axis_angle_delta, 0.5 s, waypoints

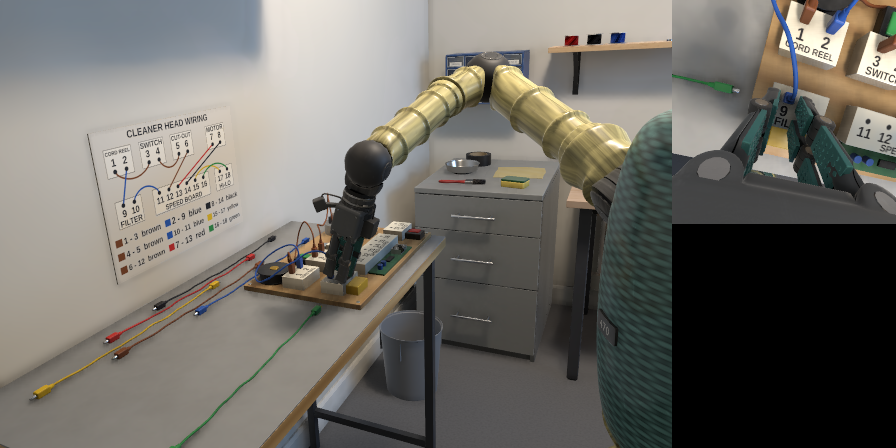R 593 -339 65, 29 -13 -95, -39 -92 1, 21. Camera 500 701 499, 9 -95 -31, -100 -7 -6

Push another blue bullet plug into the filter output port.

position: -1.6 -0.4 14.3; rotation: 0.15 0.66 0.73 28.2; gripper: 3.0
